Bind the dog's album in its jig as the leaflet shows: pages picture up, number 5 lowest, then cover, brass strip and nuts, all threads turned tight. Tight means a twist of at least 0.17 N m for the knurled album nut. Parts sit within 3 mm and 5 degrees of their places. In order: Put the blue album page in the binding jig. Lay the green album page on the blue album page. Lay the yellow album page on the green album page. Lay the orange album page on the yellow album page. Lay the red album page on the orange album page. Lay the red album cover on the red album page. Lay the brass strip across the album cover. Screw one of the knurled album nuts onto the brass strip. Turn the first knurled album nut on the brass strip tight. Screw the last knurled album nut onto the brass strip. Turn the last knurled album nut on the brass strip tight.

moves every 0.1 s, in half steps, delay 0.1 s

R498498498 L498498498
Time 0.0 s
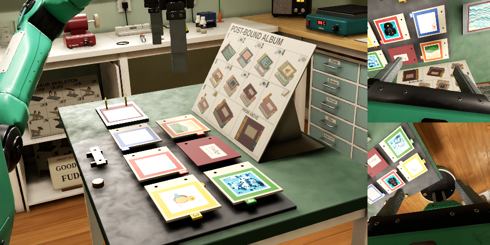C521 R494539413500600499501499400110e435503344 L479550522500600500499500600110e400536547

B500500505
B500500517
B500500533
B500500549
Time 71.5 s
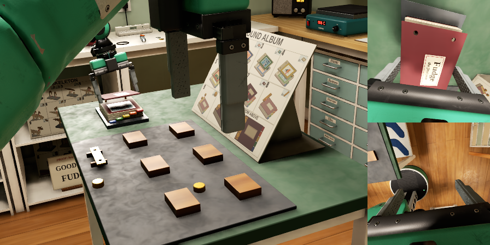C521 R500539357500600500539499408110e453526289 L440604579519597487591487539108e342572563

hold
hold
L498498498
L498498496
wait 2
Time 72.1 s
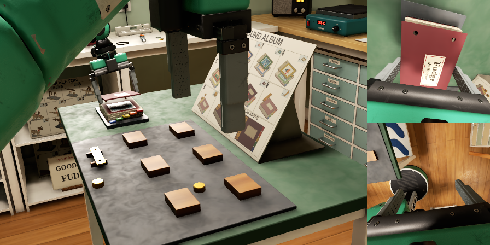C521 R500539357500600500540499408110e453526289 L440604578519597488591487539108e342572563

hold
L500502498
L502506498
L500508498
L498508498
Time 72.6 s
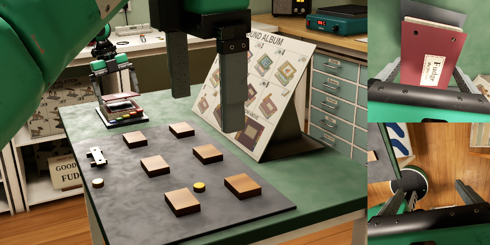C521 R500539357500600500540500408110e453526289 L440605578519597488591487539108e342572563

L498510500498500498500
L498508500
L498504500
L500502498
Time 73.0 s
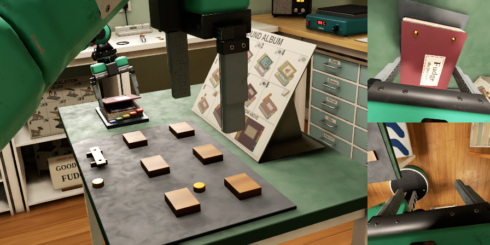C521 R500539357500600500540499408110e453526289 L440607578520597487591487539108e341573563

L500502496
hold
L498500498
L498500498500500500500
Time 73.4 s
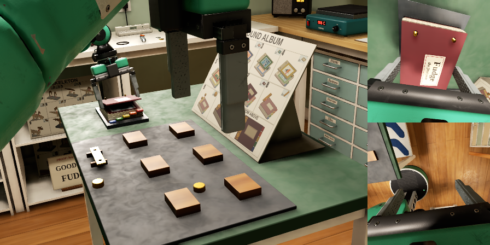C521 R500539357500600500540499408110e453526289 L440608578520597487591487539108e341573563

hold
hold
L498498498500500500510
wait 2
L496496498
L496486498
L496470498
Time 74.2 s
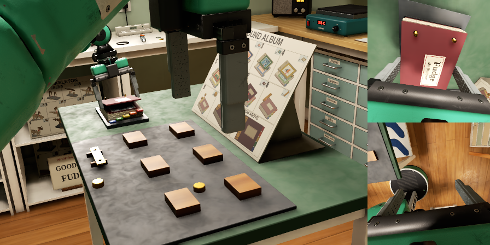C521 R500539357500600500540500408110e453526289 L440608578519597487591487539109e341573563

L499456490
L498448474
L497456446e500482496
L495474411502500504500e496486496
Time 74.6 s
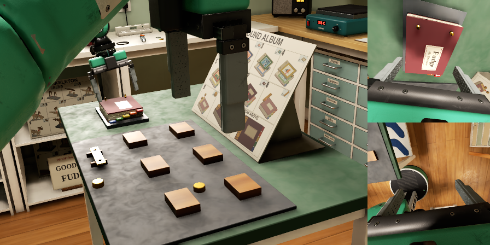C521 R500539357500600500540499408110e453526289 L440600576519597487591487539110e342572563

L495494387505500506500e500490498
L494508377505502508500e506488499
L494514377505502510500e516478497
L494516379505500510500e520474498
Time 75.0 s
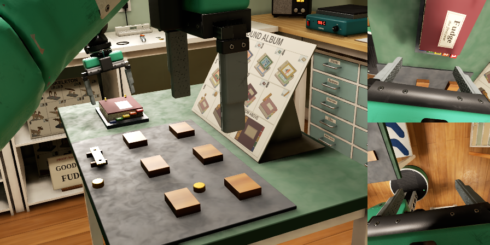C521 R500539357500600500540500408110e453526289 L439598555516598490592489538110e341569562

L492516377507500511500e530466497
L492516377507502511500e541460495
L494516377505502510500e551448490
L494516379505500510500e559440485
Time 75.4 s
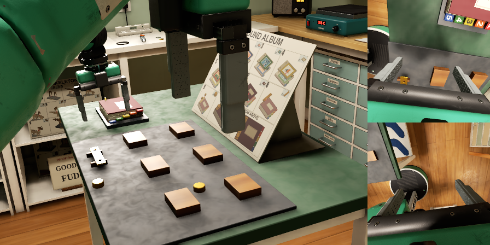C521 R500539357500600500540499408110e453526289 L438602530508600496593494538110e347562562

L494514383505500510500e566438481
L493514387503502508500e570442478
L494512403501502506500e562450477
L496508427500500502500
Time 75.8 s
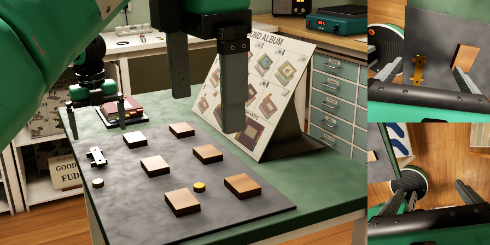C521 R500539357500600500540500408110e453526289 L437605505501600500593499537110e360550558

L498504456
hold
hold
hold
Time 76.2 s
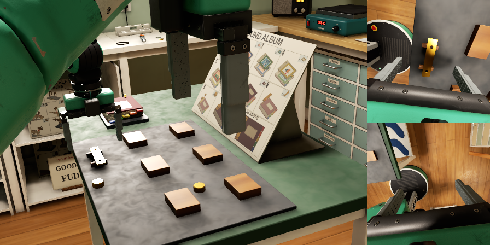C521 R500539357500600500540500408110e453526289 L437606495500600501593500537110e367544555

hold
hold
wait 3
L500508500500500500460
L500518500500500500460
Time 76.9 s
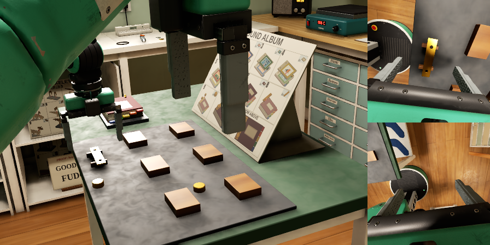C521 R500539357500600500540500408110e453526289 L437606495500600500593500537110e367545555

L498526500500500500460
L498530502500500500460
L498526502500500500467
L498520500
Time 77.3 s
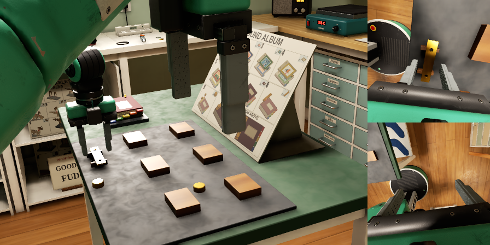C521 R500539357500600500540500408110e453526289 L437612495500600500593500537037e368547556

hold
L498502500
hold
hold
L498498500500500500464
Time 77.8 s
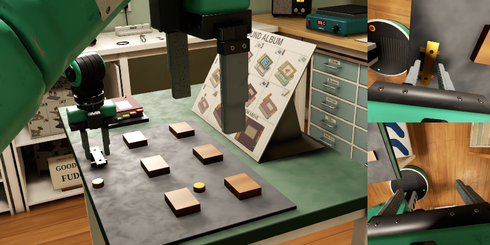C521 R500539357500600500540500408110e453526289 L437614495500600500593500537035e369548556

hold
hold
hold
L498488500e496490496
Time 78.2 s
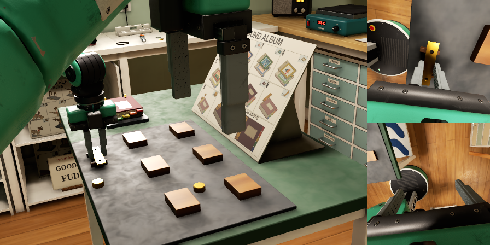C521 R500539357500600500540500408110e453526289 L437614495500600500593500537021e369548556

L498466500e493484493
L499446516500496500500e478490498
L498438548500486500500e459504505
L497450580500468500500e447522514
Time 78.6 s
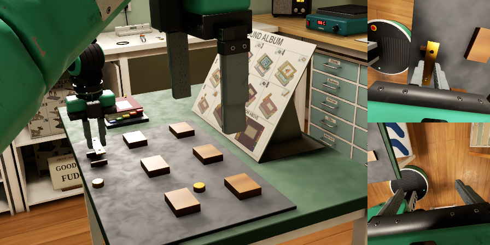C521 R500539356500600500540500408110e453526289 L437606498500600500592500539021e366546556

L496474602500450500500e442536517
L496492616500438500500e444542517
L496498618502434500500
L496498620502432500500e462554517
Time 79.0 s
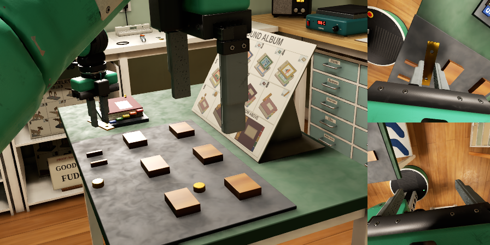C521 R500539357500600500540500408110e453526289 L437602520500600499572501570021e354553559

L496500620502432500500
L496500618502432500500
L496498618502432500500
L496498618502432500500e486516503
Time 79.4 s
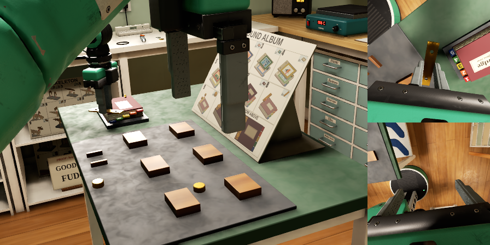C521 R500539357500600500539500408110e453526289 L436602545500600499530501595021e347563562

L496500618502432500500e492508501
L498498618504432500500e500500500
L498498618502432500500e508498501
L498498616502446500500
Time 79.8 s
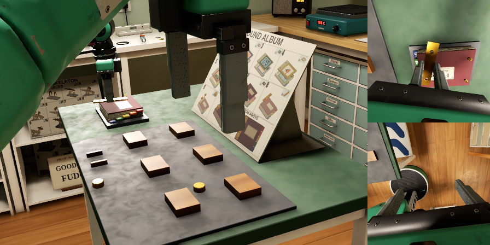C521 R500539357501600500539500408110e453526289 L435602570500600499481501598021e344565562

L497502610502472500500
L497508588e520512506
L499516556e516514505
L500518528e508506503
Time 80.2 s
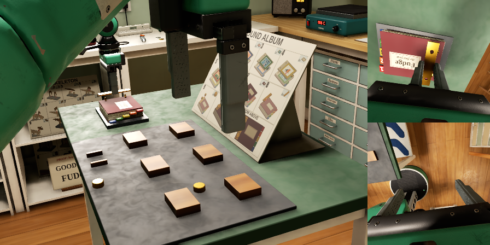C521 R500539357501600500540500408110e453526289 L434603590500600499464501593021e347566563

hold
hold
hold
hold
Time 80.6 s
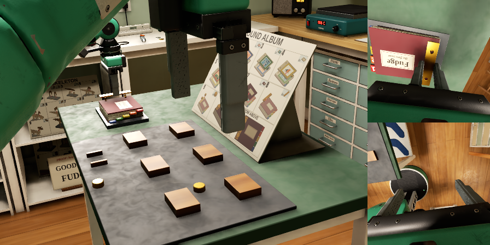C521 R500539357500600500540500408110e453526289 L434605593500600500464500593021e348567563

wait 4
L498500498500498500500
L498504498
L498508498
L498510498
L496510500
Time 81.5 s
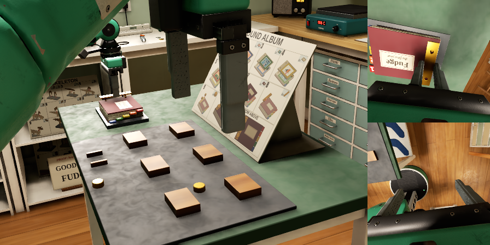C521 R500539357500600500540500408110e453526289 L434606593500600500463500593021e348568563

L496508500
L498504498
L500500496
L502500496
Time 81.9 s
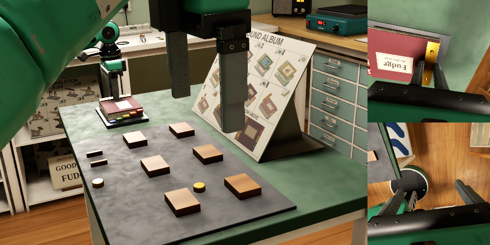C521 R500539357500600500540499408110e453526289 L434609593500600500463500593021e347569563

L502500498
L500500498
hold
L498498498
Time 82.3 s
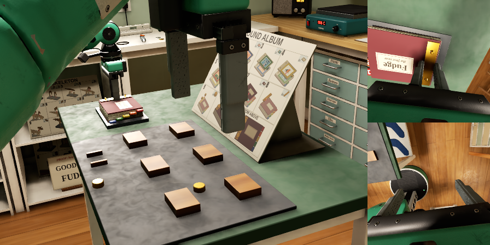C521 R500539357500600500540500408110e453526289 L434609593500600500463500593021e348569563

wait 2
L498498498502498500525
hold
L498498498500500498500
hold
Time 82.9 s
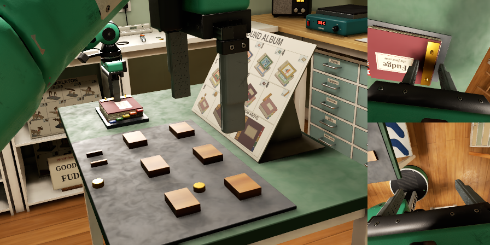C521 R500539357500600500540500408110e453526289 L434609593500600501462499593046e347569563

L498488498500500500500
L500472498
L505456488
L510448471
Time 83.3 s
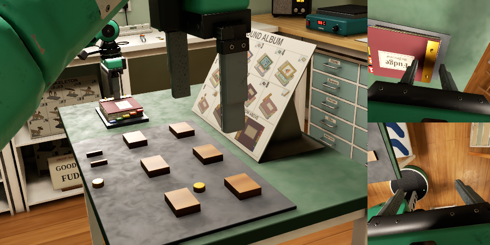C521 R500539357500600500540499408110e453526289 L434606593500600500463500593046e348568563

L525454440500498500500e519470494
L540472405500494500500e525470494
L552490384500488500500e531472495
L555502374500482500500e539470493
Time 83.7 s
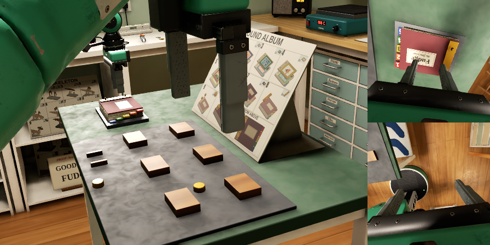C521 R500539357500600500539499408110e453526289 L441598578500600501460499592046e351563562

L555506374498478500500e547468492
L555508374498478500500e553464488
L555508374498478500500e561460485
L555508374498476500500e568458480
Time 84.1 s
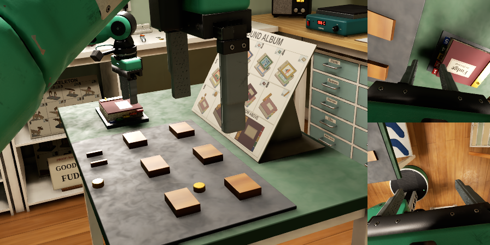C521 R500539357500600500540499408110e453526289 L453600552500600501446499584046e360556560

L557506374498476498500e574458476
L557506374498478498500e581460471
L555506374498478500500e585460465
L555508374498478500500e590460457
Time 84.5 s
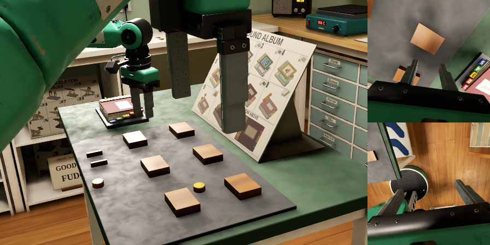C521 R500539357500600500540499408110e453526289 L465601526500600500433499574046e375547555

L555508374500478498500e593462450
L557508374500478498500e593466444
L557506374498476498500e594468436
L556506376498476500500e594472430
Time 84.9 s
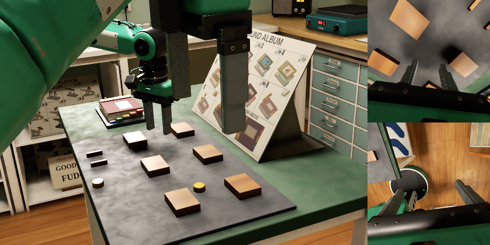C521 R500539357500600500539500408110e453526289 L477603500500600501422499562046e394539545

L556508376498478500500e593476423
L557508374498478498500e591482417
L554506376498482498500e585488415
L552506380498488498500e582496412
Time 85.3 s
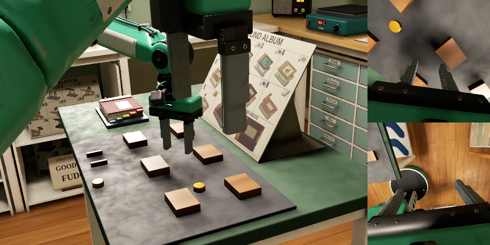C521 R500539356500600500540500408110e453526289 L489605474499600501413499549046e413533529

L545506399e567502423
L532504426498498498500
L520502455
hold
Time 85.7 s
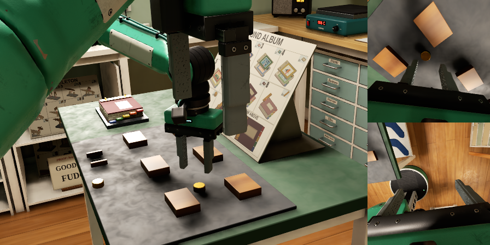C521 R500539356500600500540500408110e453526289 L498606455500600500411500545046e427532513

L500498498
hold
hold
hold
hold
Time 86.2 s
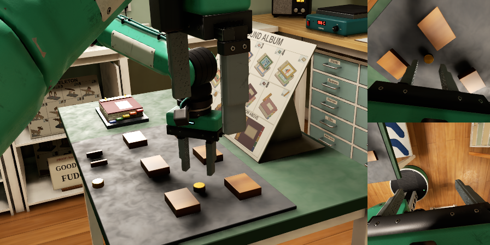C521 R500539356500600500540500408110e453526289 L499606453500600500411500545046e428533511

L498498504
hold
hold
hold
L496512500
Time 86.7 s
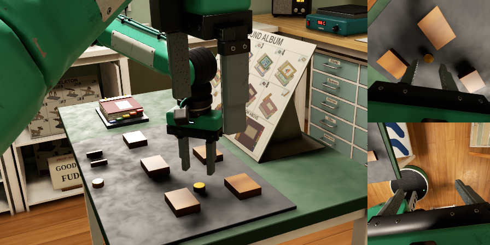C521 R500539356500600500539500408110e453526289 L499606454500600500411500545046e428533512

L496528500
L496538500502500500500
L498538500
L498532500500500500500
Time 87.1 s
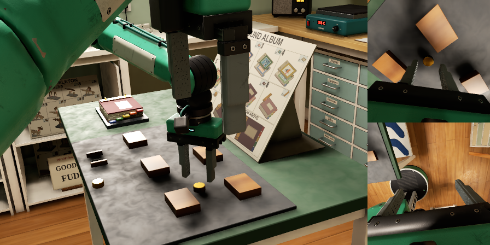C521 R500539356500600500540500408110e453526289 L499611454500600500411500545046e429535512

L498522500
hold
hold
hold
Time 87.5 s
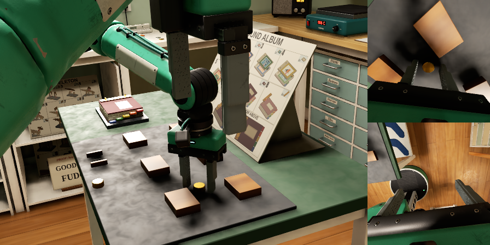C521 R500539356500600500540500408110e453526289 L499616453500600500411500545046e431537512

L498498502500500500460
L498500502500500500460
L498500502500500500464e500496496
hold
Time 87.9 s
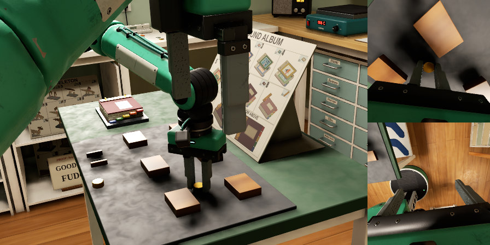C521 R500539356500600500540500408110e453526289 L499616453500600500411500545024e431537512

L498486500
L498466500
L493440511
L485420531
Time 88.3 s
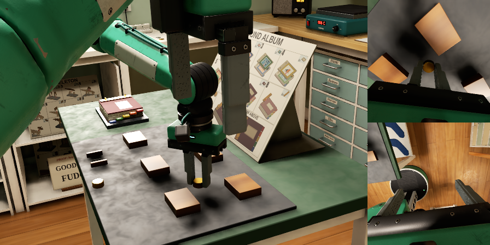C521 R500539356500600500540500408110e453526289 L499612454500600501411499545024e430535511

L473428562500490500500e451474536
L462460593500474500500e435480555
L454488615500460500500e428488566
L452498618500454500500e426496566
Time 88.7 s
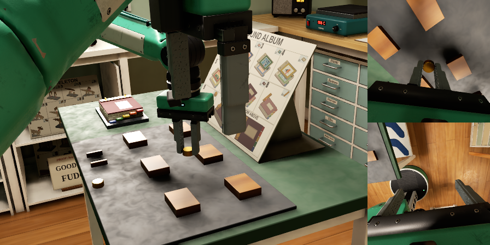C521 R500539356500600500540500408110e453526289 L493601468500600500406500534024e420530519

L452498618500450500500e425498562
L452498618500450500500
L452496618500450500500e430526568
L452496618502448500500e430536568
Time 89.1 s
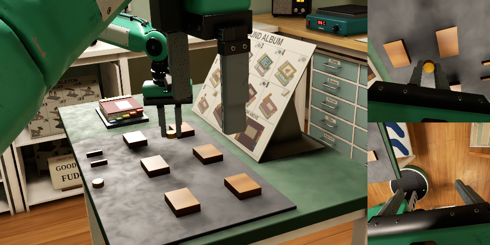C521 R500539356500600500539500408110e453526289 L483601493501600500400501499024e403530533

L452500618502448502500e432548567
L452498618500450502500
L452498618500450500500e431548552
L452496618502450500500e434548547
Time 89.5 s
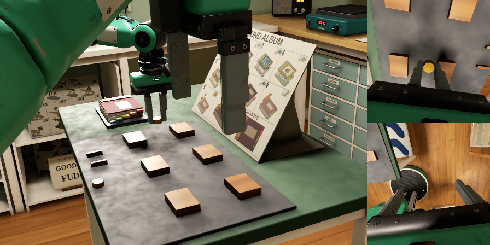C521 R500539357500600500540500408110e453526289 L473601518500600499408500462024e387538547

L452498618502450500500e437540537
L454498619502450500500e438530527
L454498617502450500500e446540528
L454498617502450500500e452546526
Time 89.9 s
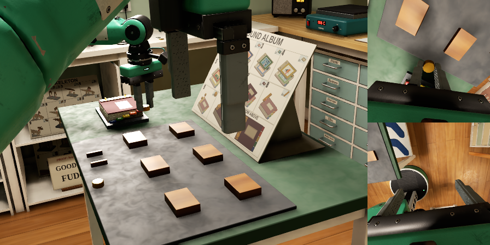C521 R500539357500600500540500408110e453526289 L463601543500600500428500431024e372547556

L454498619500450500500e456538518
L454496619500450500500e461526511
L454496617502456500500e467518507
L454496617502468500500
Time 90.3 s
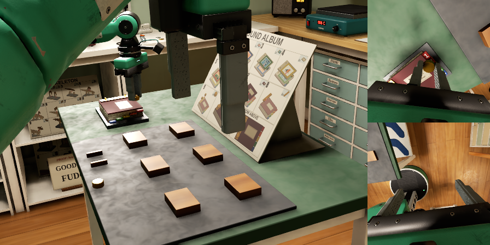C521 R500539357500600500539500408110e453526289 L453601568500600499457499410024e362555560

L454498613502482500500
L457502605502492500500
L469508582
L482518551e500520506
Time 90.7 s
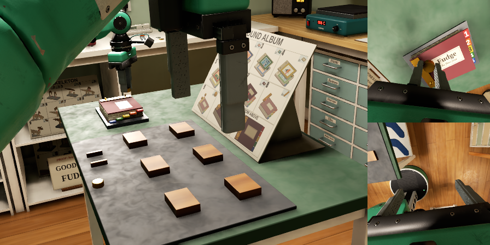C521 R500539357500600500540500408110e453526289 L444602591500600499469500405024e357560562

L492518523e503518506
hold
hold
hold
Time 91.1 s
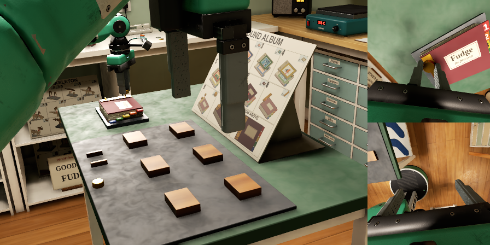C521 R500539357500600500540499408110e453526289 L442605596500600500469500405024e356563563

L498496498
hold
L498496496
hold
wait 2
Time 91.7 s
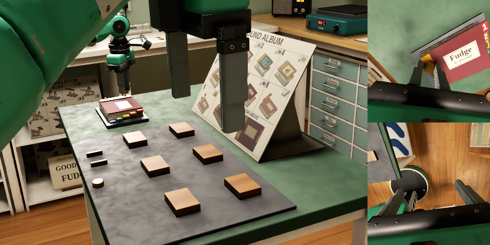C521 R500539357500600500540500408110e453526289 L442605596500600500468500405024e356563563

L498502498
L498508498
L498510498
L498506498
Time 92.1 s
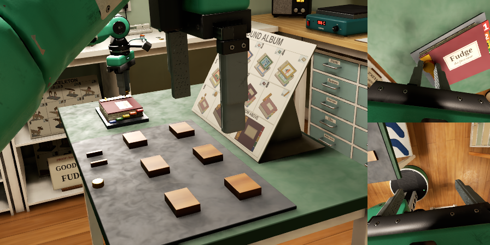C521 R500539357500600500540500408110e453526289 L442606596500600500468500405024e356564563

L498504498
hold
L498502498500500500500
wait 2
L498502498500550500500
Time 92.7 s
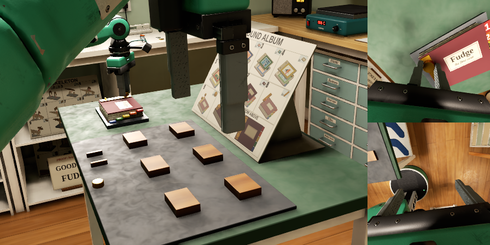C521 R500539357500600500540500408110e453526289 L442607596500600500468500405024e356564563

L498500498500600500500e506500500
L498500498500622500500
L500500498500624500500
L500500498500624500500e506506502
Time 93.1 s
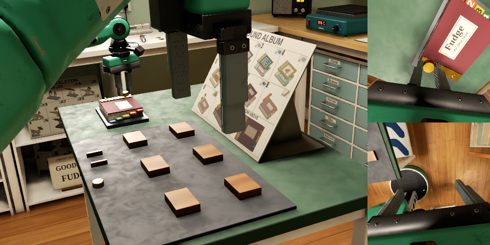C521 R500539357500600500539500408110e453526289 L442607596500600500416500446024e356565563

L500500498500624500500
L498500498500624500500e504500500
L498500498500624500500
L500500498500624500500
